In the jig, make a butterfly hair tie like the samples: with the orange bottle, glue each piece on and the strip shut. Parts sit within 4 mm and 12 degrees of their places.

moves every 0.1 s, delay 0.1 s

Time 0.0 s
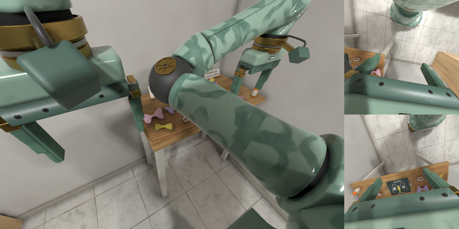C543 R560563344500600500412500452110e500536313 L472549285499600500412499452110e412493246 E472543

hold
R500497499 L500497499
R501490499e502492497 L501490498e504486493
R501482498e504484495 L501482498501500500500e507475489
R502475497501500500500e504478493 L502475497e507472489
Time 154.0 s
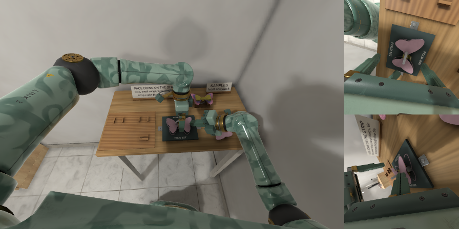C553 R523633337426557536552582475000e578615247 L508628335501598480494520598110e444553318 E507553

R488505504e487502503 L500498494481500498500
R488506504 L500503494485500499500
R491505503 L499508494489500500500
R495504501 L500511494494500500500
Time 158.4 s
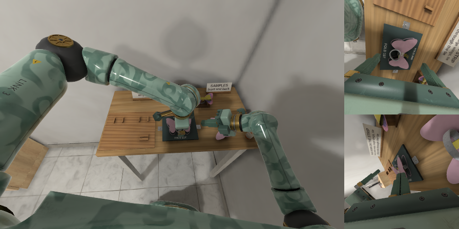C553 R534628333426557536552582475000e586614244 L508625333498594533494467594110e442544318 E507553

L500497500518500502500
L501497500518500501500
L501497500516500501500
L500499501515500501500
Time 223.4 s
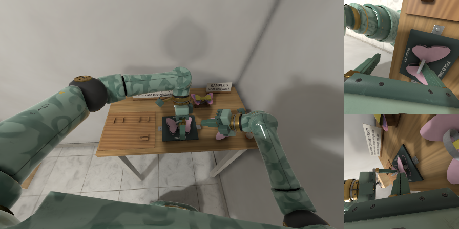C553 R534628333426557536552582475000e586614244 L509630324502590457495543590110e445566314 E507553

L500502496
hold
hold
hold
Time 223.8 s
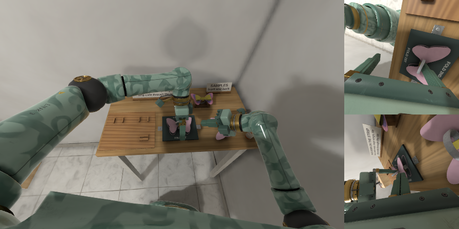C553 R534628333426557536552582475000e586614244 L509631324502591458495542590110e445566314 E507553

hold
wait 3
L500502495
hold
hold
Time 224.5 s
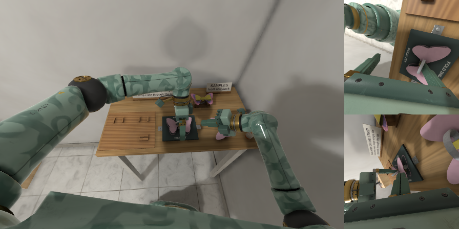C553 R534628333426557536552582475000e586614244 L509631324502591458495542591110e445566314 E507553

hold
hold
hold
hold
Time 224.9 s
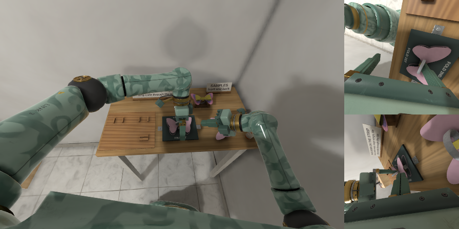C553 R534628333426557536552582475000e586614244 L509631324502591458495542591110e445566314 E507553

hold
L500501496
hold
hold
L500502497
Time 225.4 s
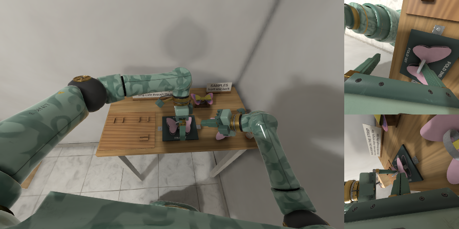C553 R534628333426557536552582475000e586614244 L509630323502591458495542591110e445566314 E507553

hold
hold
L500502496498500500500
hold
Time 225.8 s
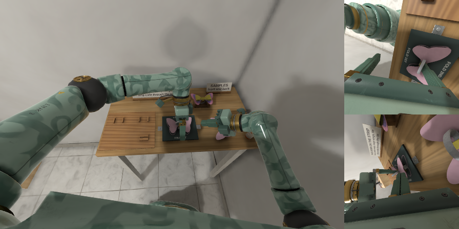C553 R534628333426557536552582475000e586614244 L509631324502591458495542590110e445566314 E507553

hold
hold
hold
hold
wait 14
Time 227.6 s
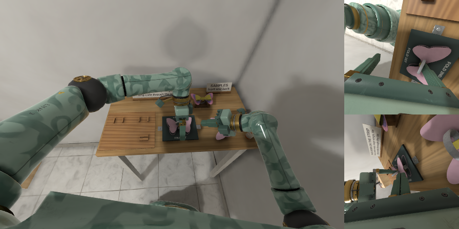C553 R534628333426557536552582475000e586614244 L509631324502591458495542590110e445566314 E507553

hold
hold
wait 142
L500501497
L500499498
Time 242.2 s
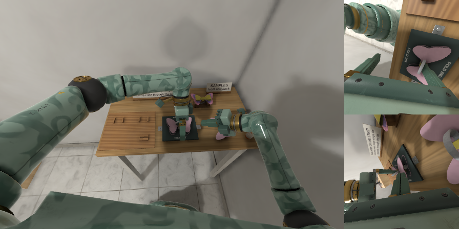C553 R534628333426557536552582475000e586614244 L509631323503591458495542590110e445566314 E507553

L500498500
L500496502
L500493505
L499491507
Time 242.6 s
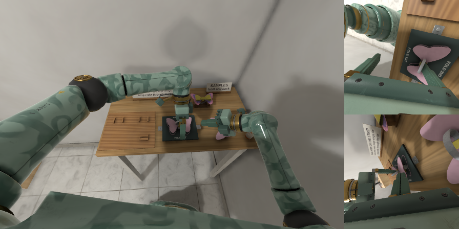C553 R534628333426557536552582475000e586614244 L509629324502590456495544590110e445565315 E507553

L499492507
L499493506
L500495504
hold
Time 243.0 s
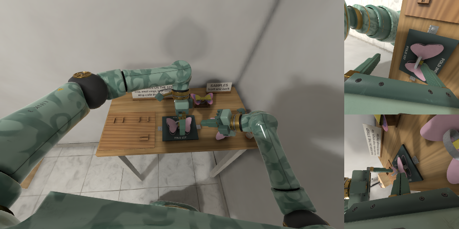C553 R534628333426557536552582475000e586614244 L509626327503590456495544590110e446563315 E507553

hold
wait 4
R500492496500500500540 L498487505
R500484493500500500540 L497476510501500500500
R500482486500500500540 L495477512507500500500
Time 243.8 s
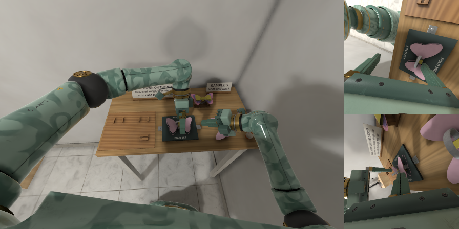C553 R534627333426557536551582475002e586614244 L509624328502590456495544590110e446562315 E507553

R498484481500500500517 L493484511512500500500
R497486478 L492487511514500501500
R497488478e504501484 L491489510514500501500
R498491481 L493491508512500500500
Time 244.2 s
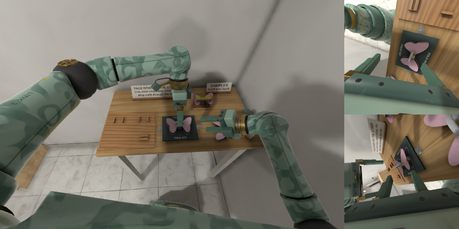C553 R534620326427558536552582475050e591613240 L506616334502595470494530595110e441556317 E507553

R498493484 L494493507510500500500
R498496490 L496495505507500501500
R499498494 L498497502504500501500
L499499501
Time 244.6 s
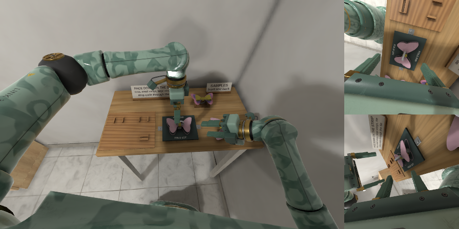C553 R533617319427558536552582475050e592613235 L504613337501599485494515599110e436553318 E507553

R500499499
hold
hold
hold
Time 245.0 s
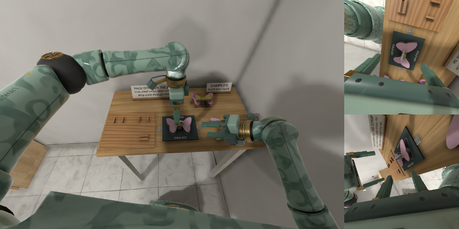C553 R533617318427557536552582475050e592613234 L503613337501599486494514599110e436552318 E507553

hold
hold
hold
hold
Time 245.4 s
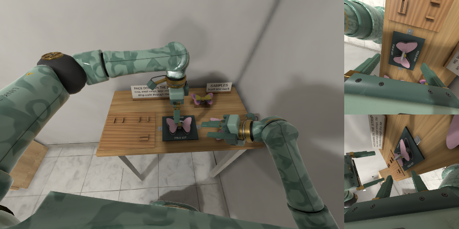C553 R533617318427557536552582475050e592613234 L503613337501599486494514599110e436552318 E507553

hold
hold
hold
hold
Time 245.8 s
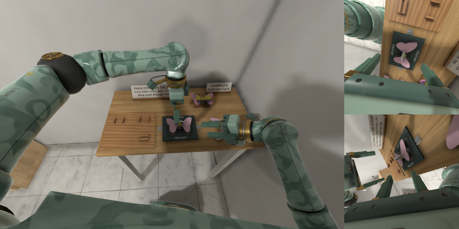C553 R533617318427557536552582475050e592613234 L503613337501599486494514599110e436552318 E507553

done
